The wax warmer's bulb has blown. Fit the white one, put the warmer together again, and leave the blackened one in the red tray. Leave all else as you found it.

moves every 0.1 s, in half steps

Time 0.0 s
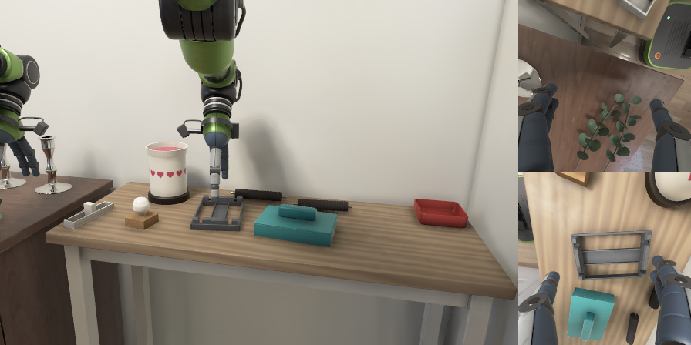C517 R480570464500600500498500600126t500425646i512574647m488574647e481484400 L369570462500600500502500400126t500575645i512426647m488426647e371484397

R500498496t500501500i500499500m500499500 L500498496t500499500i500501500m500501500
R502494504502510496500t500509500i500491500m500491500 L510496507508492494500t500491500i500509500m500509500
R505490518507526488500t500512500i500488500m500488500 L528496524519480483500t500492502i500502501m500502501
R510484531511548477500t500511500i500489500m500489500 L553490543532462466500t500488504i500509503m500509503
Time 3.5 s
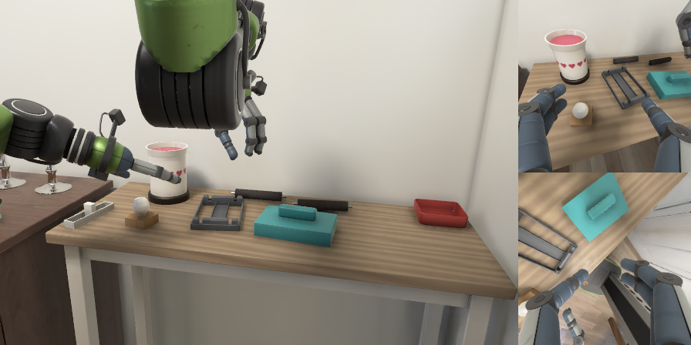C517 R493545444523594475564466431046t500468646i512531647m488531647e485508361 L447559445540550577589500454108t500563646i512438647m488438647e374511335

R502502506500500500500 B540484533
R502506512 B547481538
L502504510 B549481540
B545483537
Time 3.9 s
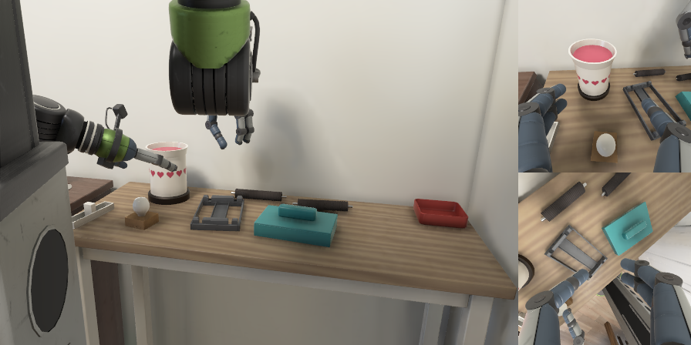C517 R486547471526594477571466439046t500468646i512531647m488531647e486508385 L440560468531551580593500463108t500563646i512438647m488438647e378511348

B536486530
B522491519
hold
hold
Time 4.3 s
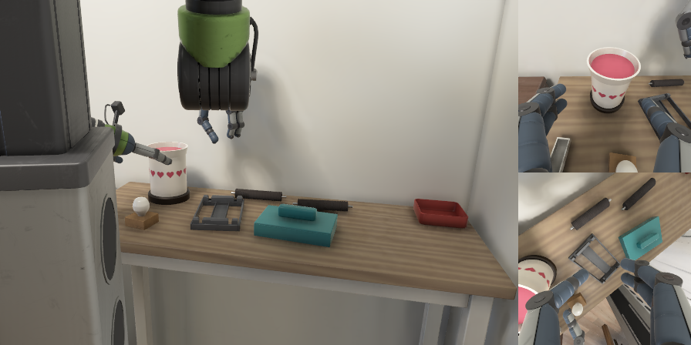C517 R481546482527594478574466442046t500468646i512531647m488531647e486508398 L435560476528550582595500468108t500563646i512438647m488438647e380511354

hold
hold
hold
hold
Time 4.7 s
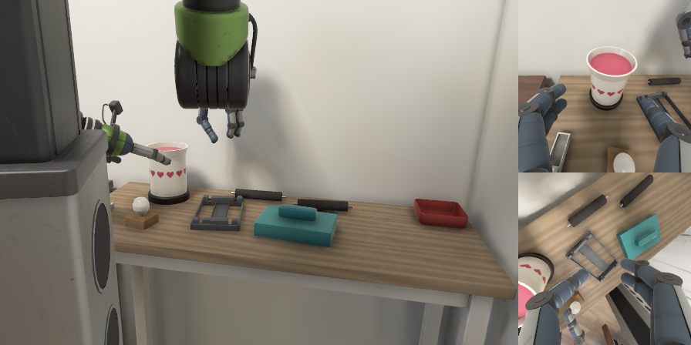C517 R481546480527594479574466442046t500468646i512531647m488531647e486508398 L435559475528550582595500468108t500563646i512438647m488438647e380511354

hold
hold
hold
hold
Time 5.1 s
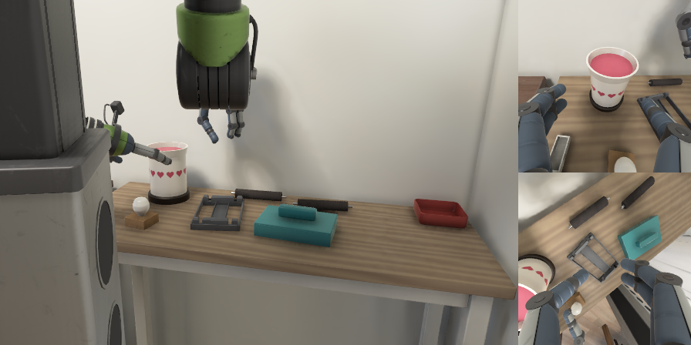C517 R482546481527594479574466442046t500468646i512531647m488531647e486508399 L435559475528550582595500468108t500563646i512438647m488438647e380511354

hold
hold
hold
R500506500 L500506500
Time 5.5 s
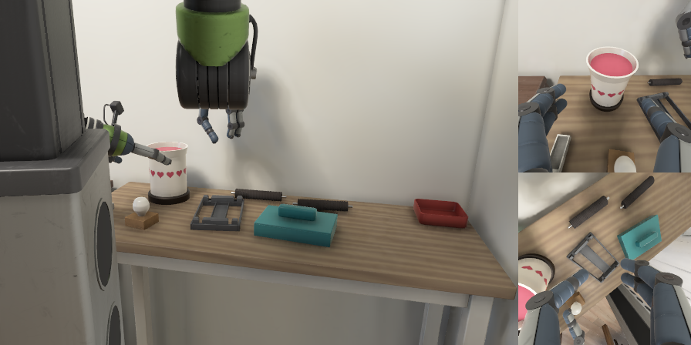C517 R482546481527594479574466442046t500468646i512531647m488531647e486508399 L435560475528550582595500468108t500563646i512438647m488438647e380511355

R500516496e500516500 L500516498e500516500
R501524494e500528500 L500524496e500528500
R498524496e500530502 L500524496e500532500
hold
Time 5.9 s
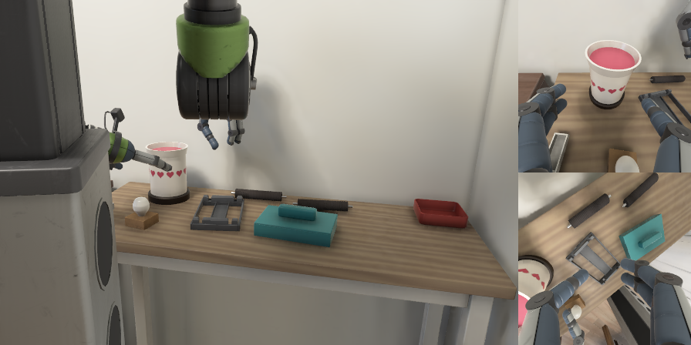C517 R482550481527594479574466442046t500468646i512531647m488531647e486511398 L436563475528550582595500468108t500563646i512438647m488438647e380514354

hold
hold
hold
hold
R510518487500502500500 L504498519500516500500
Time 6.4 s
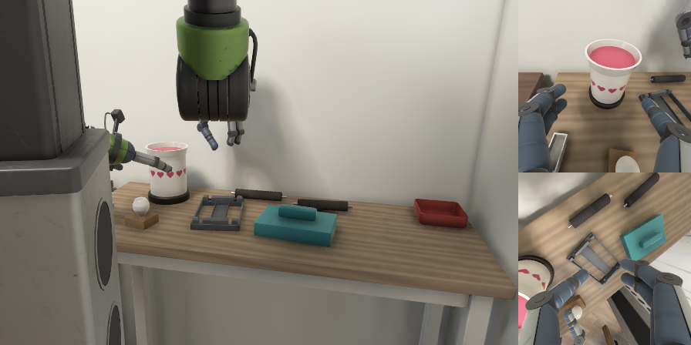C517 R481550481527594479574466442046t500468646i512531647m488531647e486512399 L436564475528550582595500467108t500563646i512438647m488438647e380515354

R516534480 L508498539500532500500
R516536480 L514502554500534498500
L520512555500524498500
L525522549500512500500
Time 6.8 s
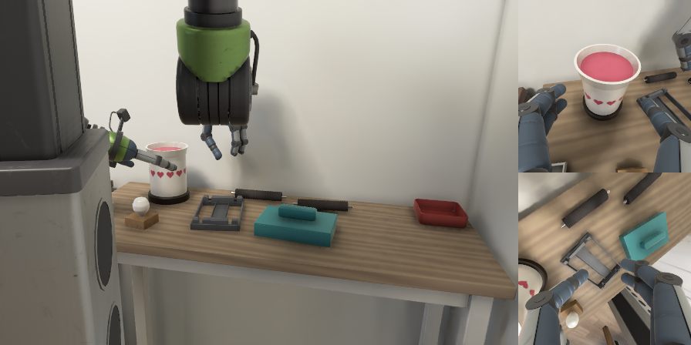C517 R484555478527594478573466441046t500468646i512531647m488531647e486513395 L439565484542550576588500452108t500563646i512438647m488438647e382514367

L525526545
L525528541
L523526541
L523526541
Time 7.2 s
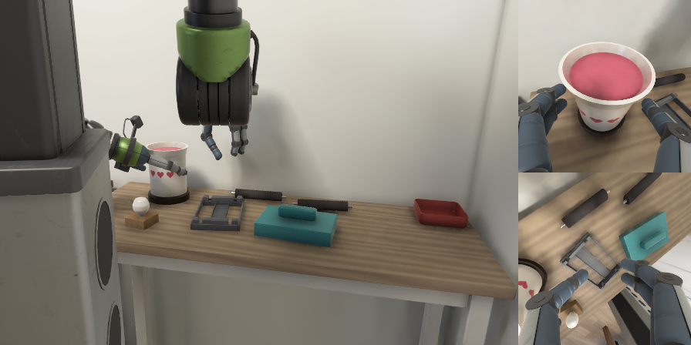C517 R484555478527594478573466441046t500468646i512531647m488531647e486513395 L443570492543550575587500451108t500563646i512438647m488438647e385511378

L520524537
L515516524
hold
hold
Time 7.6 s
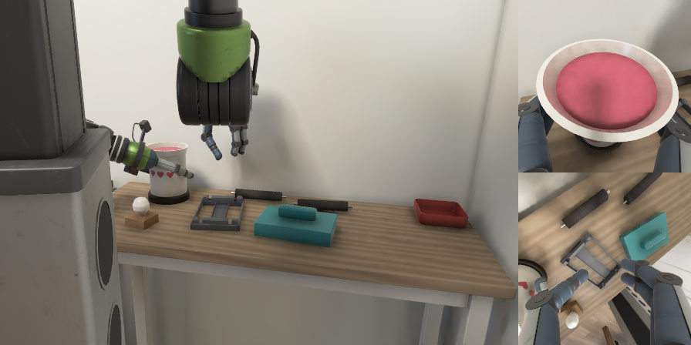C517 R484555478527594478573466441046t500468646i512531647m488531647e486513395 L446573496543550575587500451108t500563646i512438647m488438647e388509386

L498498498
hold
hold
hold
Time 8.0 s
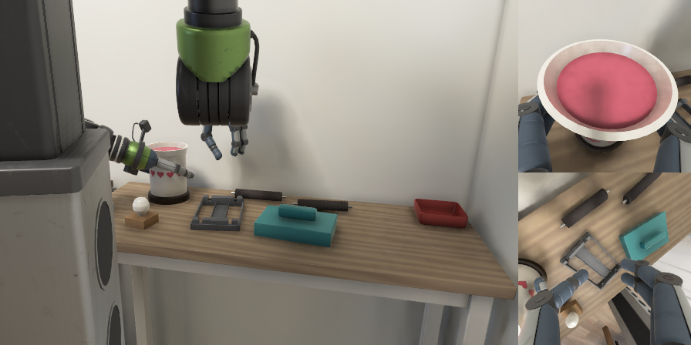C517 R484555478527594478573466441046t500468646i512531647m488531647e486513395 L446573496543550575587500451108t500563646i512438647m488438647e388508386

hold
hold
R498498500 L498500498
hold
hold
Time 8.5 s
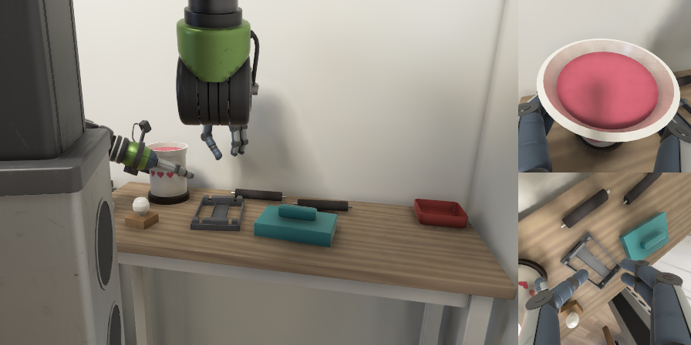C517 R484555478527594478573466441046t500468646i512531647m488531647e486513395 L445573496543550575587500451108t500563646i512438647m488438647e388508387

hold
Lt500497500i500504500m500504500
Lt500496500
Lt500496500i500505500m500505500
Lt500496500i500505500m500505500
Lt500496500i500505500m500505500
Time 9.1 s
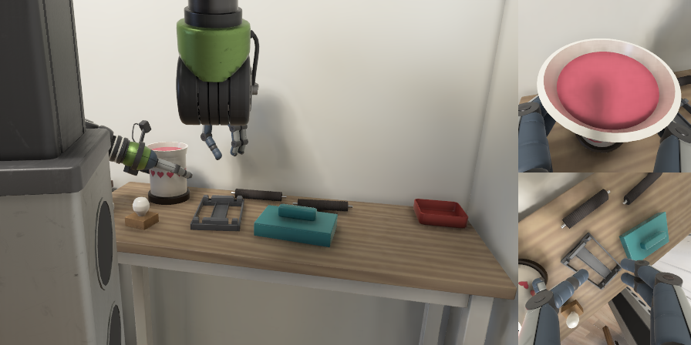C517 R484555479527594478573466441046t500468646i512531647m488531647e486513395 L445573496543550575587500451097t500558646i512444647m488444647e388508387

Lt500496500i500505500m500505500
Lt500496500i500505500m500505500
Lt500496500i500505500m500505500
Lt500496500i500505500m500505500
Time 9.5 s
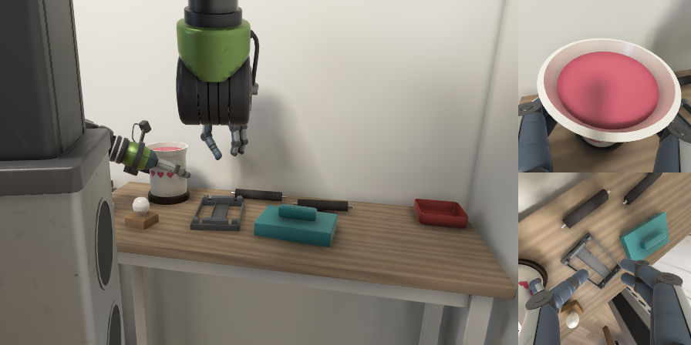C517 R484555479527594478573466441046t500468646i512531647m488531647e486513395 L445573496543550575587500451087t500553646i512450647m488449647e388508387

Lt500496500i500505500m500501500
Lt500501500i500505500
Lt500496500i500503500m500503500
Lt500487500i500509500m500511500
Lt500477499i500515500m500517500
L500494498t500475498i500518499m500519499
L498474498t500475498i500520499m500520499
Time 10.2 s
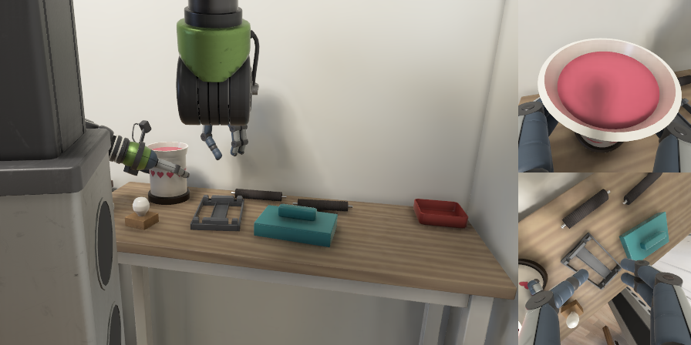C517 R484555479527594478573466441046t500468646i512531647m488531647e486513395 L445573496543550575587500451082t500550645i512452647m488450646e388508387

L498450498m500521499
L498426500
L498414496
L493410491
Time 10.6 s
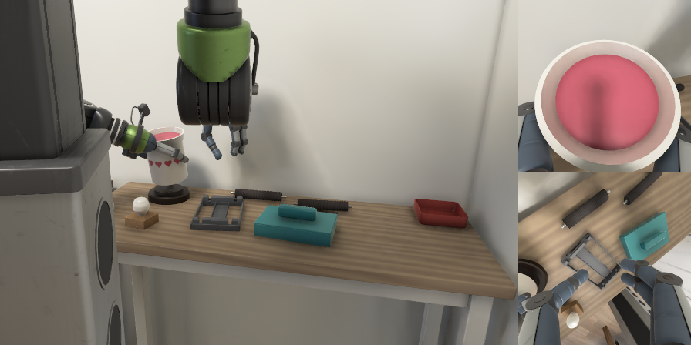C517 R484555479527594478573466441046t500468646i512531647m488531647e486513395 L445562496543550575587500451081t500550645i512453647m488450647e387510382

R496500500500502500500 L482410486
R475504511500504500500 L461422475
R447508524500508500500 L438438463
R419512537502512500500 L417462448
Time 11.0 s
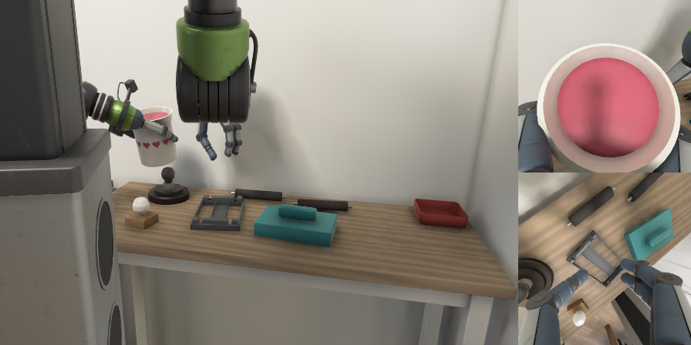C517 R479556481526594477572465439046t500468646i512531647m488531647e486512397 L438549492543550575587500451081t500550645i512454647m488450646e384512375

R404516543502514500500 L404480441
R398518547502516500500 L397492436
R396518546500516500500 L395496436
R398516549500516500500 L397498434
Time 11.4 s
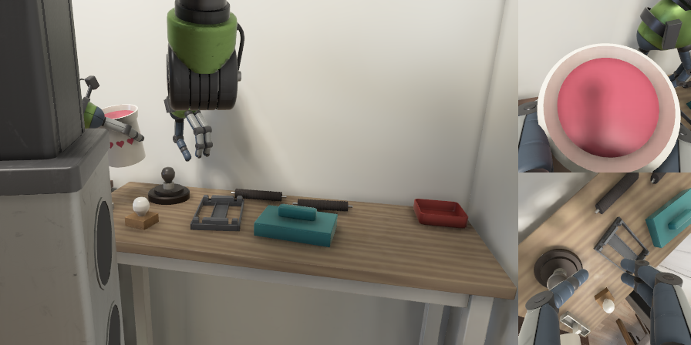C517 R461560490524594475565465433046t500468646i512531647m488531647e480509406 L421548481543550575587500451081t500550645i512454647m488450646e380515363

R400516547502516500500 L401498436
R410514544502514500500 L414498444
R425512536502512500500 L431498456
R453506521 L457498471
